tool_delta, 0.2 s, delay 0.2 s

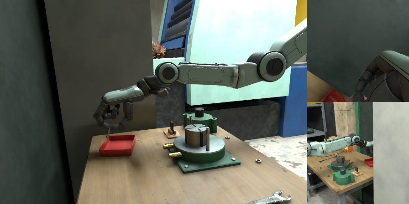R -155 219 630, -37 93 -6, -91 -38 -14, 0, tips 22 45 128, 25 65 130, 8 55 76, -14 51 67. Camera 1110, -1 21 98, 100 5 0

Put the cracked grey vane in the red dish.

R500491523500500500500t501505497i501494497m500499500r500500500
